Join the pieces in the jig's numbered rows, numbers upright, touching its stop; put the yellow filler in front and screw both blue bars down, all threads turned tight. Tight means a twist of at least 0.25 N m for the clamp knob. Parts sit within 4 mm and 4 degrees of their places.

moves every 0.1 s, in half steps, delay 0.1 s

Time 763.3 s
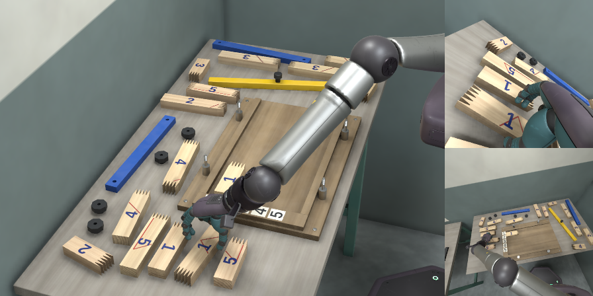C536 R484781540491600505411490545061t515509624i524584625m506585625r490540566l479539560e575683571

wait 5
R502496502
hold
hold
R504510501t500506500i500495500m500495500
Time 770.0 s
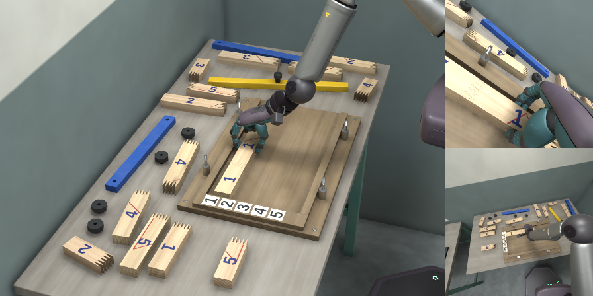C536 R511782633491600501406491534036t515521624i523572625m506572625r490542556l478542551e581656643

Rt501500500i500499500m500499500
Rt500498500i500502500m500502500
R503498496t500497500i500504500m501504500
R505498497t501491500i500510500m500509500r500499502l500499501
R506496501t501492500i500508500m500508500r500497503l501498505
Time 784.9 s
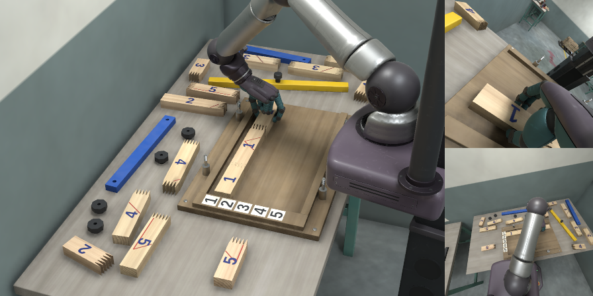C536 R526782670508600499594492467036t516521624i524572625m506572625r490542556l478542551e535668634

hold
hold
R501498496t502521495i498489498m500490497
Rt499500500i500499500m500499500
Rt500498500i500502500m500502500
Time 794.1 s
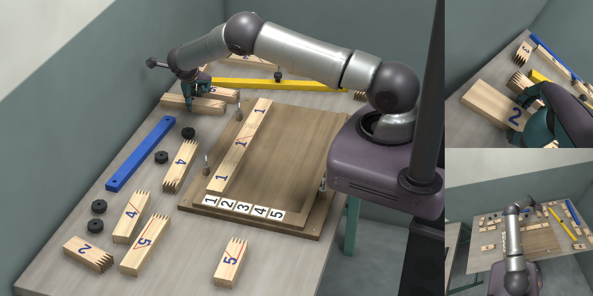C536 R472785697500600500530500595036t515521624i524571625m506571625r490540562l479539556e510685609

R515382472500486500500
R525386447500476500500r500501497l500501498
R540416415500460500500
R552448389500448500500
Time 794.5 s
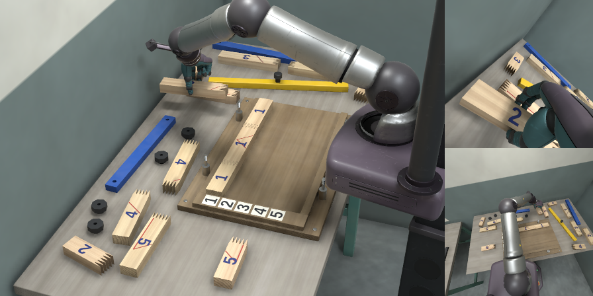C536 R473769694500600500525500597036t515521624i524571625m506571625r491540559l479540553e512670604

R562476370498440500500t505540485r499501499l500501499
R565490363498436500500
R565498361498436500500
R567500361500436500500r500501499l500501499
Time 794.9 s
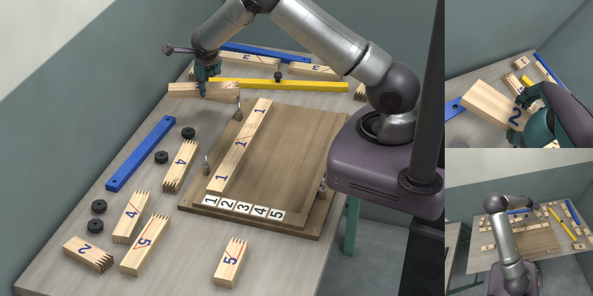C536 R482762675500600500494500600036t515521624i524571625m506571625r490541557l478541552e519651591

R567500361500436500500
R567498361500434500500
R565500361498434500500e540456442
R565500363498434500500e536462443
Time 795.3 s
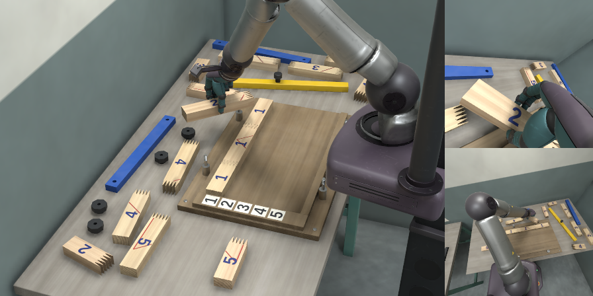C536 R492762653500600501459499591036t515521624i524571625m506571625r490542556l478542551e526640580

R565500361498436500500e533468445
R567500361498436500500e536470453
R567500363500436500500
R564504367500436500500
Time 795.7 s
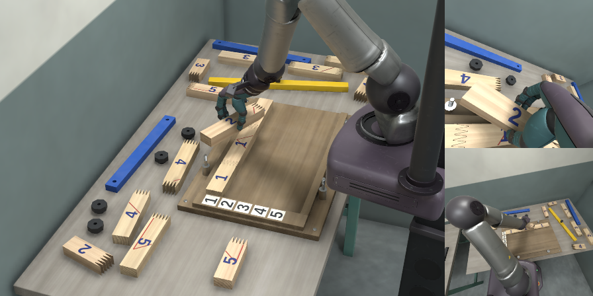C536 R502762630500600500429500570036t515521624i524571625m506571625r490542556l478542551e532635570

R558522378500442500500
R551544395498450500500
R536572427498464500500
R523588457498478500500e394608489
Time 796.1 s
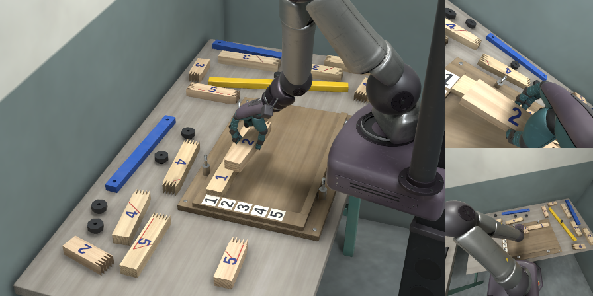C536 R512765610500600501410499543036t515520624i524571625m506571625r490542556l478542551e533634564

R511584482
R507568493
R504540499
hold
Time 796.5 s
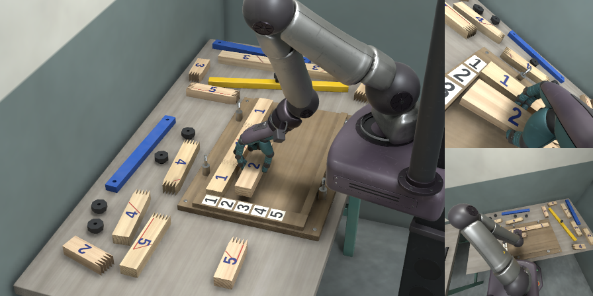C536 R514778604500600500406500534036t515520624i524571625m506571625r490542556l478542551e518651562

R502506500
hold
hold
hold
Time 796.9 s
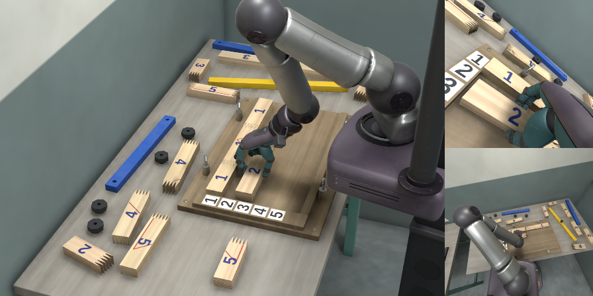C536 R514781604500600500406500534036t515520624i524571625m506571625r490542556l478542551e515654563

hold
hold
R504498503
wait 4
R503504496
R501508492498500502500
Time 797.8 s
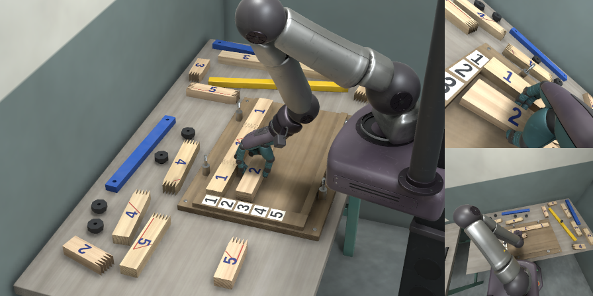C536 R515781604500600500406500534036t515520624i524571625m506571625r490542556l478542551e515654563

R498510486
R497506483
R496502485
hold
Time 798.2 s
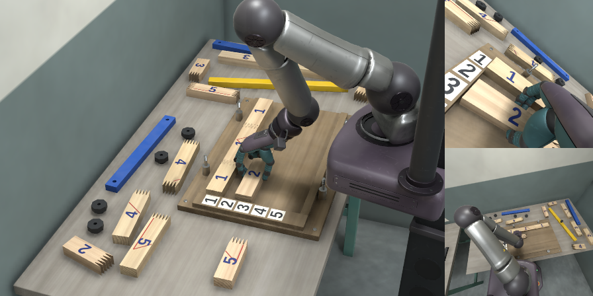C536 R514782603499600499406500534036t515520624i524571625m506571625r490542556l478542551e514656562

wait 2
Rt504531491i498484496m500485495r500501500
R501498496t501511498i499494499m500495499
R503498496t500499500i500501500m500501500r500499500
R505498497t500497500i500503500m500503500r500499500
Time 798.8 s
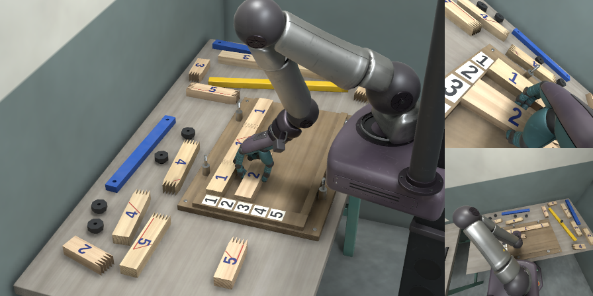C536 R514783602499600499406500534037t515520624i524571625m506571625r490543556l478542551e514656561

R507498497t501496500i500505500m500505500
R508496501t501488500i500514500m500514500r500499504l500498504
R506484501t500491500i500511500m500511500l500499503
R505470505t500495500i500506500m500505500r500499507l501498505
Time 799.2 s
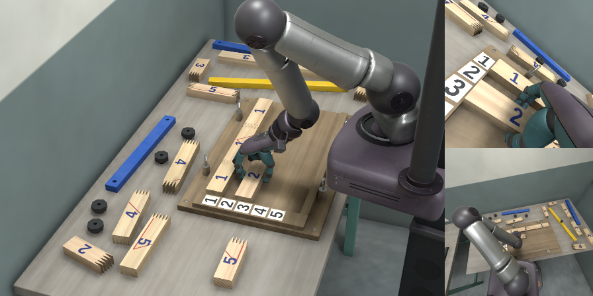C536 R514782601499600499406500534051t515513624i524579626m506579625r490541557l478541552e515656561

R508458511500504500500m500501500l501500503
R518458525500508500500t500501500i500499500r500500504l500500503e532454515
R534470554500516500500l500500502e514474537
R548484581500524500500r500500502e496496562
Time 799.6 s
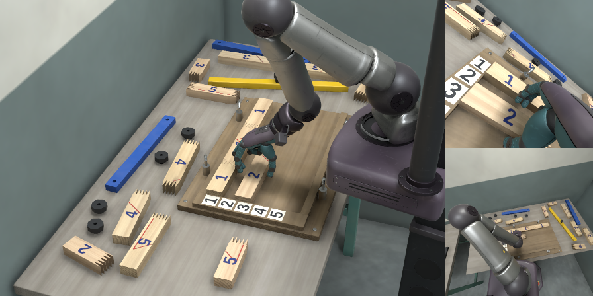C536 R515777602499600499407500536061t515509624i524585626m506585625r490540564l478540557e519649562

R560494605500530500500l500500501e486512587
R568498618500536500500l500500501e484520601
R573500625500538500500e489522608
R575500628500538500500e497520609
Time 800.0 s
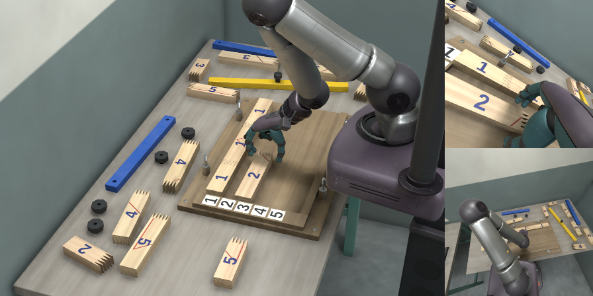C536 R524775620499600499414500552060t515509624i524584626m506585625r490540566l478540559e517650578

R575500628500538500500l501499501e505518608
R575498628500538500500e512516603
R575498628500538498500e517516596
R575500628500540498500e522516591
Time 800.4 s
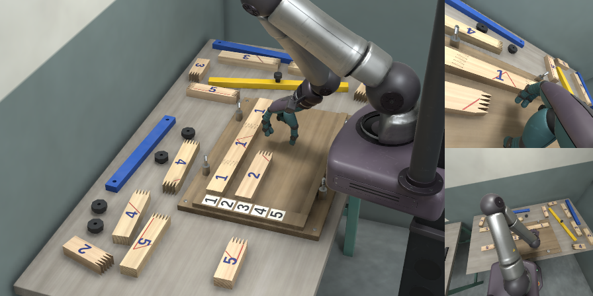C536 R535775638499600499425500567060t515509624i524584626m506585625r490540566l479539560e518653592

R575498628500540500500e526514587
R575500628502540500500
R575498628502538500500
R573498627502538498500
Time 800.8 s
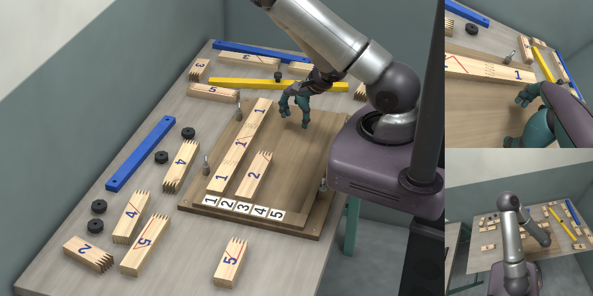C536 R546775658499600499442500581060t515509624i524584626m506585625r490540566l479539560e522655607

R573498627500538498500e537514571
R573498627500538498500e537518569
R573500627500538500500e539522569
R573498625502538500500
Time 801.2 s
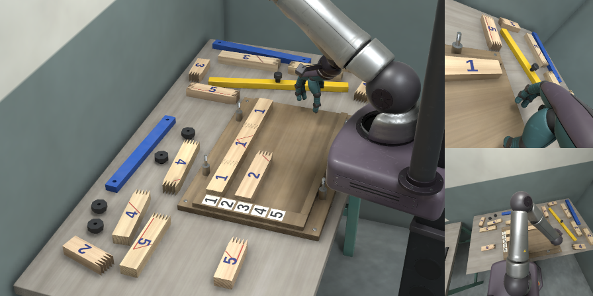C536 R558775679499600499460501592060t515509624i524584626m506585625r490540566l479539560e528657619

R573498625502540500500
R573498625502540498500
R573498627502540498500e555522562
R573498627502538498500e557526560
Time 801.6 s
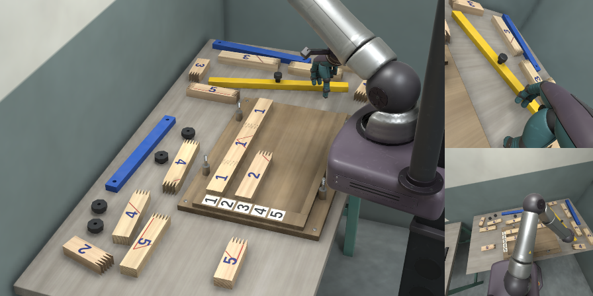C536 R569776700499600499481501598060t515509624i524584626m506585625r490540566l479539560e536660630

R573498625502538500500e561528561
R573498625502538500500e563532559
R571496625502538500500e554546557
R573498625502538498500e536570552
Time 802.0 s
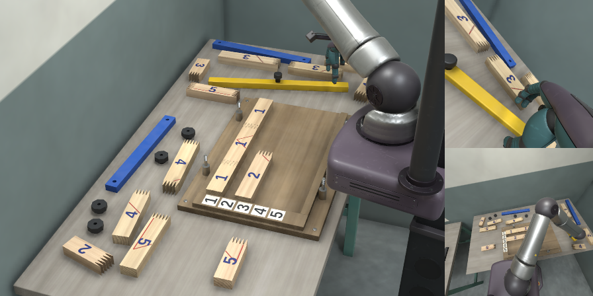C536 R582776723499600499505501600060t515509624i524584626m506585625r490540566l479539560e549666643

R571496627502540498500
R569498623500538500500
R560506607500534500500
R549518585500528500500
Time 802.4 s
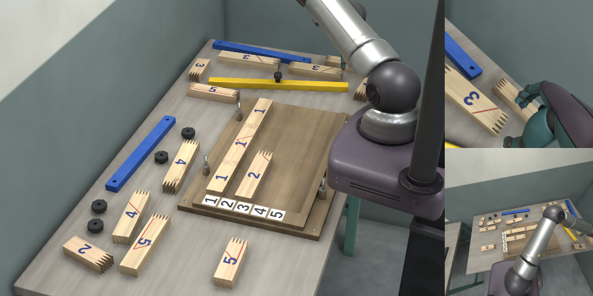C536 R592776741500600500524500597060t515509624i524584626m506585625r490540566l479539560e551678649

R532532554502520498500
R518538529
R506530511
R502516502502502500500
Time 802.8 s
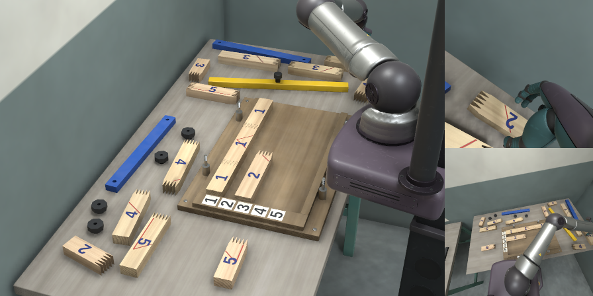C536 R599780753500600499536501593060t515509624i524584626m506585625r490540566l479539560e555694654

hold
hold
hold
hold
hold
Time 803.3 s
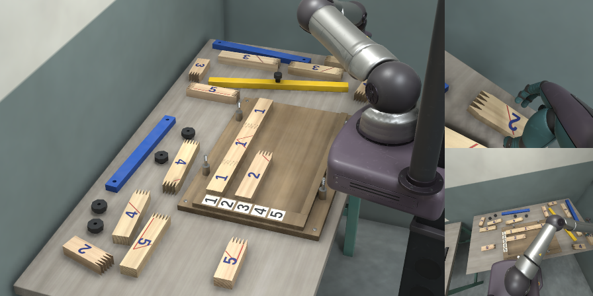C536 R599782754500600500537500593060t515509624i524584626m506585625r490540566l479539560e555696654

R499496494
hold
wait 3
R501510496t500505500i500495500m500495500
R501522496
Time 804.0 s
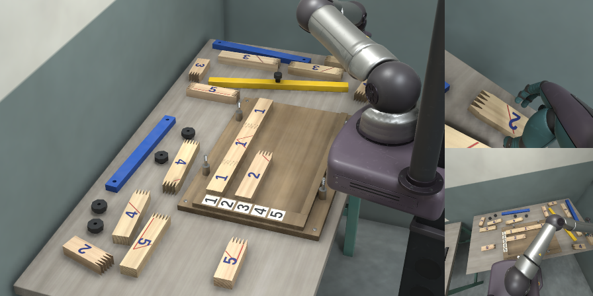C536 R598782753500600500537500593060t515509624i524584626m506585625r490540566l479539560e555695654

R501530494t500505500i500495500m500495500
R501528496t500504500i500495500m500495500
Rt500504500i500495500m500495500
R500508498t500504500i500495500m500495500
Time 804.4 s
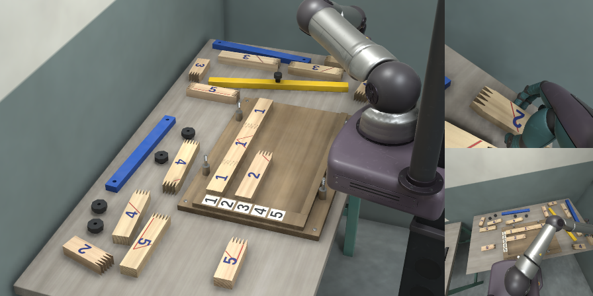C536 R598786753500600500537500593048t515515624i524578626m506578625r490540566l479539560e555698654

Rt500504500i500494500m500495500
Rt500504500i500494500m500495500
Rt500501500i500499500m500499500
Rt501516497i499493498m500494498r500500499l500500499
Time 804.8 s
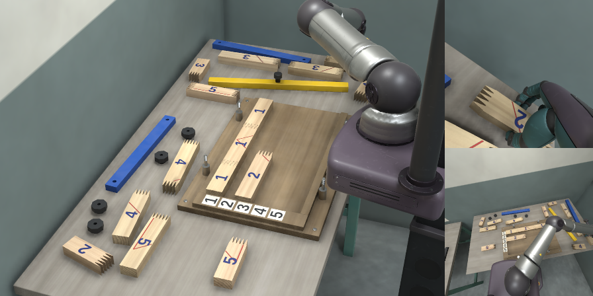C536 R598787753500600500537500593039t515518625i524572626m506573626r490540566l479539560e555699654

Rt503532491i498486496m500487495r500500497l500500497
R500496498t504541485i498480494m499481492l501500497
R500482498t504539485r500500497
R501462496t504540485i498478494m499480493r500500497l501501497
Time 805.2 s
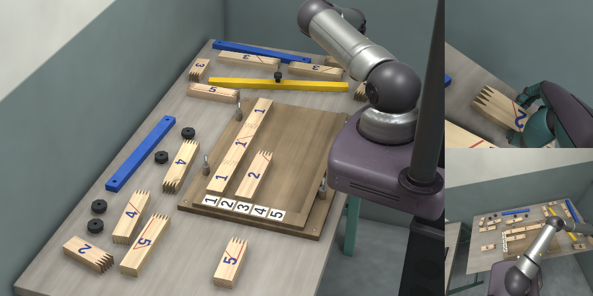C536 R598787753500600500537500593036t515521624i524571625m506572625r490540563l479539557e555699654

R496434487
R486414473m500480492r500500497l500500498e471428479
R468418448r500500497l500500498
R448438421
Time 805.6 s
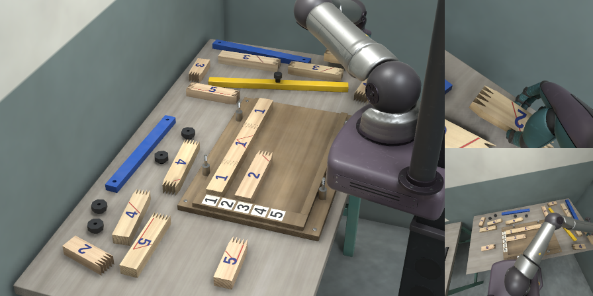C536 R597778751500600500537500593036t515521624i525571626m507572625r491540560l479539554e553693653

R432468394
R424484380t505540484r499501498l500501499
R421494374e431420424
R420498371e440422421
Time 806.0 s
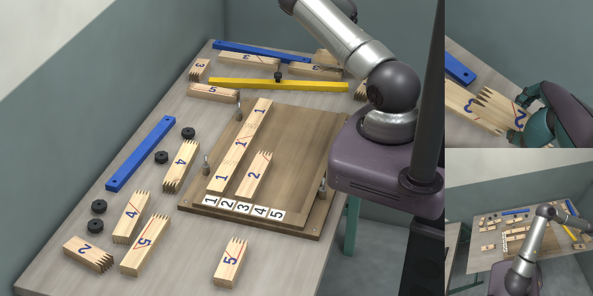C536 R587772735500600501537499593035t514521624i525571626m507572625r490540557l479540552e542678643

R420498369t506540484r500501499l500501499e448426419
R420498369e453430415
R420498371e457436414
R420500371r500502499e461440413
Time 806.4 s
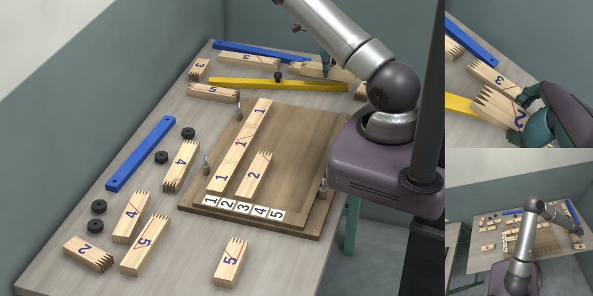C536 R573772715500600501537499593035t515521624i525571626m507572625r490541556l478541551e533665630

R420500371e462448409
R420500369e457460402
R420500369e456468394
R422500370
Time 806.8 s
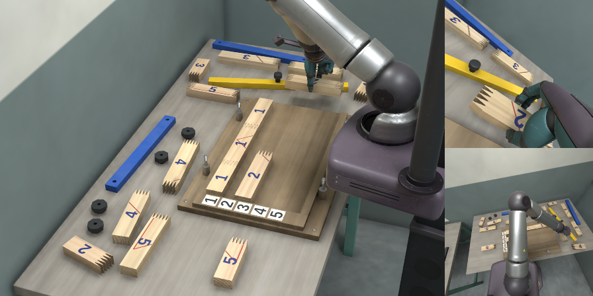C536 R560771694500600501537500593035t516521624i525571626m507572625r490543556l478542551e526656616

R421502372
R423500372
R421502372498504500500
R423500374498506500500
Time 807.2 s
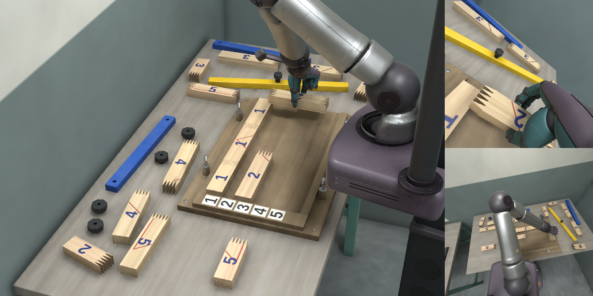C536 R547772674500600501537499593035t516521624i525571626m507572625r490543556l478542551e521651598

R426500381498514500500
R432500392498524500500
R445500412500534500500
R460500435500544502500
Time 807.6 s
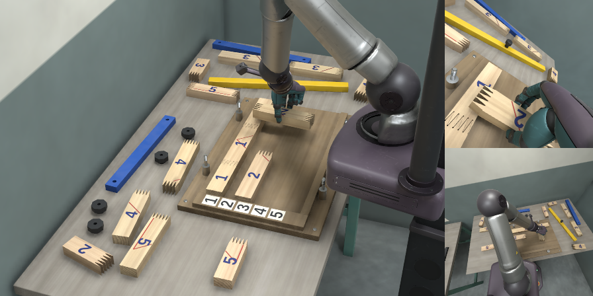C536 R535772655500600501545499589035t516521624i525571626m507572625r490543556l478542551e527642590

R476498460498548502500
R487498478498552502500
R497498491498552500500
R500500498498552500500
